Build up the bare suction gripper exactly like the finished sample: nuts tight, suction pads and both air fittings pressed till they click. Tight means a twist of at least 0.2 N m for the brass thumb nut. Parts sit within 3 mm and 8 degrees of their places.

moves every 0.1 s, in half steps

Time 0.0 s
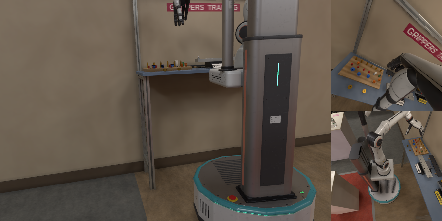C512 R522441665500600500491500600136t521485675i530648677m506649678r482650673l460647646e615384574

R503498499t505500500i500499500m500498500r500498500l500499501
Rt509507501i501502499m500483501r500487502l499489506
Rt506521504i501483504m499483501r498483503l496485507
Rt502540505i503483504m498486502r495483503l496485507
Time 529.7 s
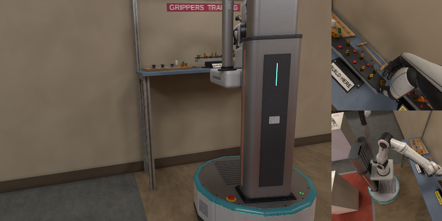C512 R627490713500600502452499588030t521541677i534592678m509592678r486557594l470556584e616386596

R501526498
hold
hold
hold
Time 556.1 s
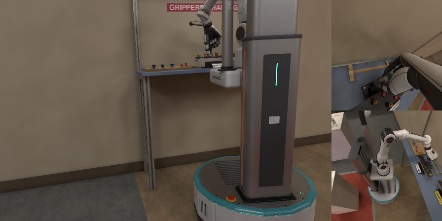C512 R582492716499600498558502581000t530550678i532583676m508557591r486554584l470553577e601387598

hold
R501502498
R502502496
R502506496
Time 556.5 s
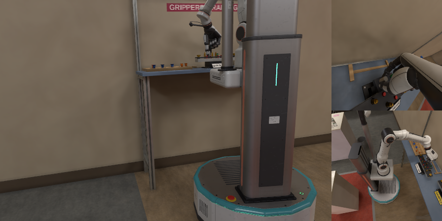C512 R582493716499600498558502581000t530550678i532583676m508557591r486554584l470553577e601387598

R501508498
R501510498
R501508498
R501506498t501501499
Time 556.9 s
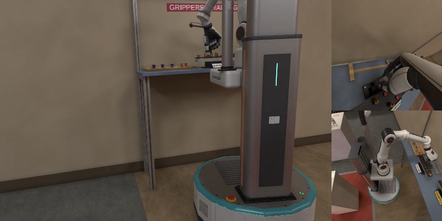C512 R582494716499600498558502581000t530550678i532584676m508557591r486554584l470553577e601387599

Rt501501499
R501498498t502502499
Rt503507498
Rt503512497
Rt503515496
hold
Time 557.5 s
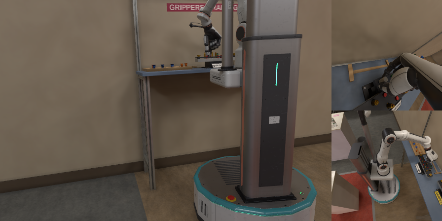C512 R582494717499600498558502581001t530548678i532582676m508557591r486554584l470553577e601387599

hold
R498498495t505484499i499507500
Rt509484499i498508500
Rt512484498i497508499
Rt502492500i498507499
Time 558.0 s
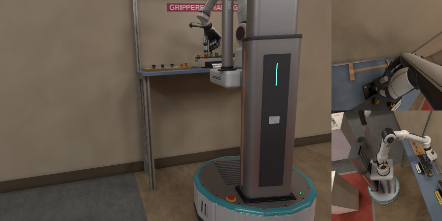C512 R582494716499600498558502581019t539533676i530589675m508557591r486554584l470553577e601387599

Rt495502501i501508500
Rt491505501i501505502
Rt494506501i501499502
Rt497504500
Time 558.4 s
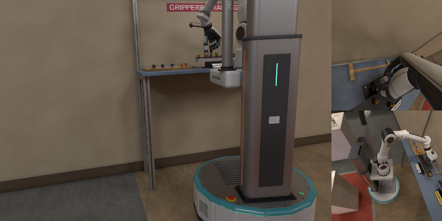C512 R582494716499600498558502581019t532536677i530595676m508557591r486554584l470553577e601387599

Ri500498501
Ri500500501
Rt499501500
hold
R501496498
R501480498
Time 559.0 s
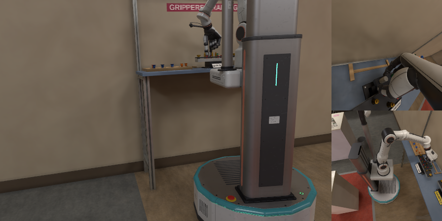C512 R582494716499600498558502581016t531538677i530593678m508557591r486554584l470553577e601387599

R499460497
R485442490500496500500
R466440479501490498500
R438464467503482499500
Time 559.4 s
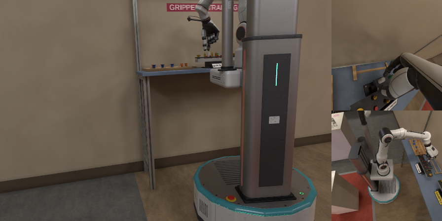C512 R576482713500600499554501584016t531538677i530593678m508557591r486554584l470553577e602386594

R417496456503476499500
R405518452503472499500
R406524450503474499500
R408526451504474502500
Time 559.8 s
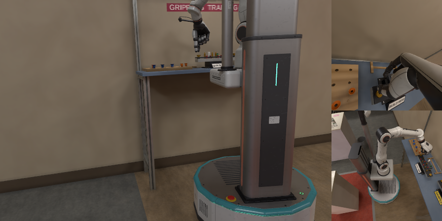C512 R556486703502600502537498593016t531538677i530593678m508557591r486554584l470553577e602385589

R408526451504472502500
R410528452502474501500
R410532452501474503500
R416540458501476503500
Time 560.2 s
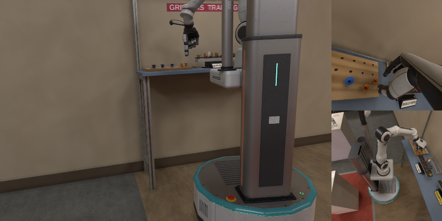C512 R537492693502600505518495598016t531538677i530593678m508557591r486554584l470553577e599385588

R433546464502480501500
R458548477501486503500
R485540490
R500524496
